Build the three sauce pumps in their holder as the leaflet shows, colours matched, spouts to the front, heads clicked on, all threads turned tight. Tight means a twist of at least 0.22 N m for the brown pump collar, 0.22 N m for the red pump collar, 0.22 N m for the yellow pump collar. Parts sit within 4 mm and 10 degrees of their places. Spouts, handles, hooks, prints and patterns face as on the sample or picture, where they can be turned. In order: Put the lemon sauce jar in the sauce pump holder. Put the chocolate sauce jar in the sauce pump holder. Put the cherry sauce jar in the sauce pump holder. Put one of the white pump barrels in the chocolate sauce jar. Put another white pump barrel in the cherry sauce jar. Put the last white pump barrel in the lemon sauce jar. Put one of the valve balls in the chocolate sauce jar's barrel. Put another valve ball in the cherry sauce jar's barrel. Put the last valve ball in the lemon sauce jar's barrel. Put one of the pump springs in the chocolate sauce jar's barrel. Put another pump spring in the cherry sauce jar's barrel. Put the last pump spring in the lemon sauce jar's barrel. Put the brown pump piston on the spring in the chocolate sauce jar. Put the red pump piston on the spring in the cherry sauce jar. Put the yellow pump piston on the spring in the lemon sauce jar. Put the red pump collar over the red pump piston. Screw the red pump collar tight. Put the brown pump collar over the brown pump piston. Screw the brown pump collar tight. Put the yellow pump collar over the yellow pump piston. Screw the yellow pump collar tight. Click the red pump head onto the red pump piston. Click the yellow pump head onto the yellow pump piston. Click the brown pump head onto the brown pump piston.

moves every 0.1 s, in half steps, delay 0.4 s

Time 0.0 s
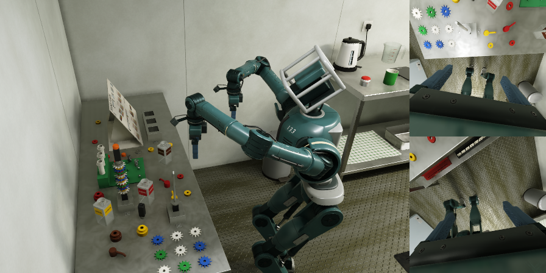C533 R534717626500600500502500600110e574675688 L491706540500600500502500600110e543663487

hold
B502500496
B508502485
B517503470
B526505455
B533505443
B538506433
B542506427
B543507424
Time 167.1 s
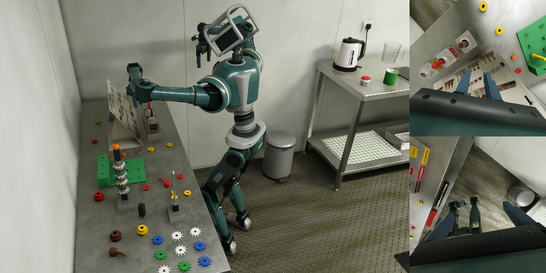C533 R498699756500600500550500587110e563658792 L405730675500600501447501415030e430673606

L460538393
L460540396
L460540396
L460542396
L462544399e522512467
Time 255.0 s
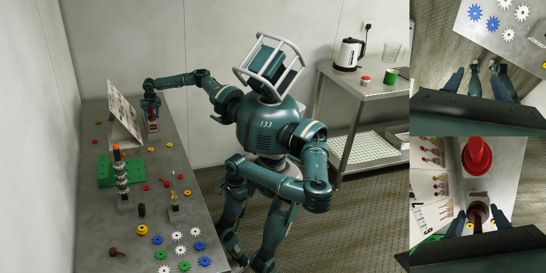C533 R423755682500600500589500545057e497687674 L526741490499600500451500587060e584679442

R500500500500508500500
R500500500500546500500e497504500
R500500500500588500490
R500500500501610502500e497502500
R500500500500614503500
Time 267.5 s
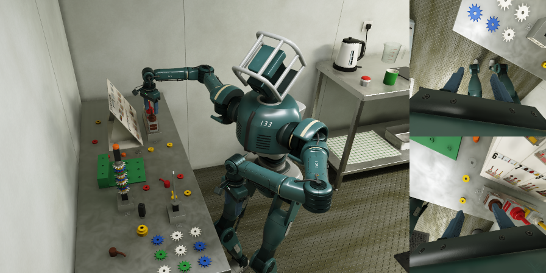C533 R427732661500600501423499564064e501682675 L526741490499600500451500587060e584679442

R517510391502460499500e452504482
R516510387502460499500
R515510385502462499500
R514510383502464499500
R512512385502466499500
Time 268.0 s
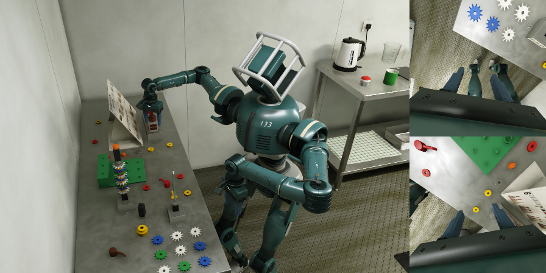C533 R432733632500600502405500533064e494682673 L526741490499600500451500587060e584679442

R511514383500468500500
R511516383500470500500
R509518384500472500500
R506520387500476500500
R505522385499478498500
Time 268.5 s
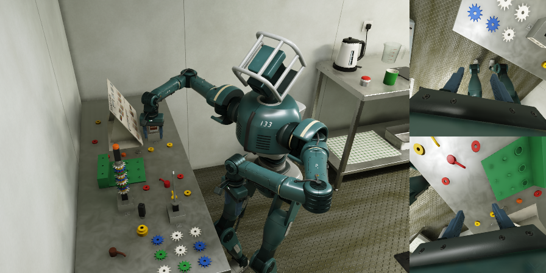C533 R436736603500600505400500499064e476683663 L526741490499600500451500587060e584679442

R502524385499478498500e438512404
R501526386500480500500
R501530386498482501500
R500534389497484500500
R498538389497486500500
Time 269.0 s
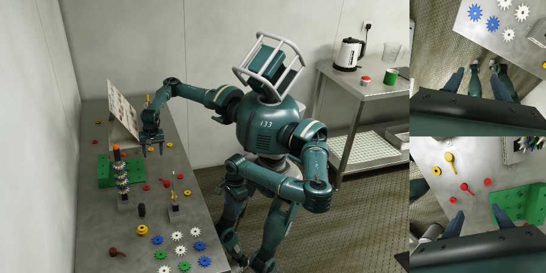C533 R438740573499600506403500475064e457687642 L526741490499600500451500587060e584679442

R495540389497488500500
R492544391497488500500
R490548392497490500500
R487552395497492500500e505518398
R485554399497494500500e513522399
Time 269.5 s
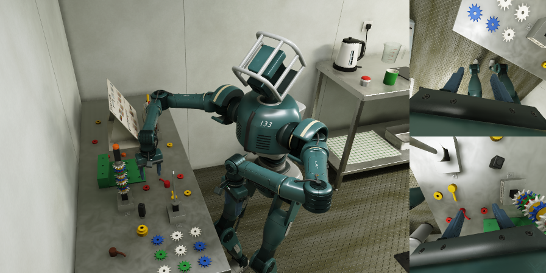C533 R438749540499600505409501460064e445692610 L526741490499600500451500587060e584679442

R482556399494496499500e522528400
R483556406494498499500
R485546427
R488534448497498500500
R491516473
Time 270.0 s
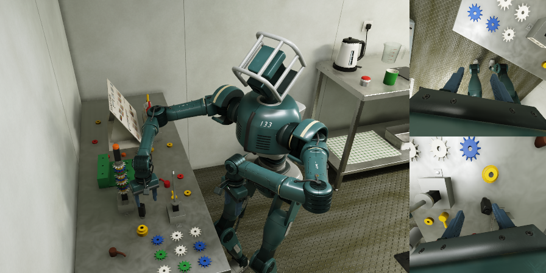C533 R436761515499600503412501453064e446697587 L526741490499600500451500587060e584679442

hold
R498500501
hold
hold
hold
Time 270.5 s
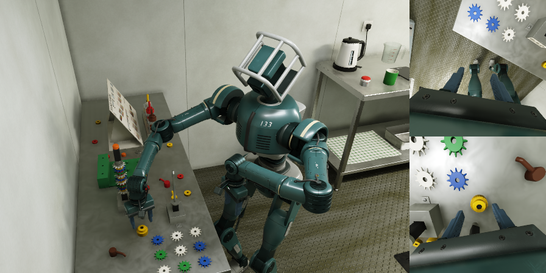C533 R433771498500600501413501451064e453703569 L526741490499600500451500587060e584679442

hold
R497520503
R495538504
R495552504
R498552501
R500544500
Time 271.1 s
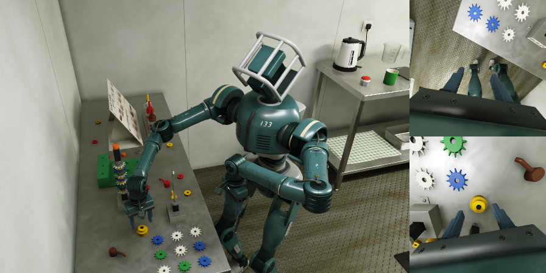C533 R433771498500600500413500451064e453703569 L526741490499600500451500587060e584679442

R500528500
R500512500
hold
hold
R500500500500500500476
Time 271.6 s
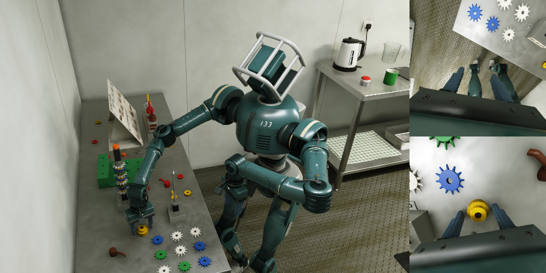C533 R432783499500600501413500451064e455708567 L526741490499600500451500587060e584679442

hold
hold
hold
hold
hold
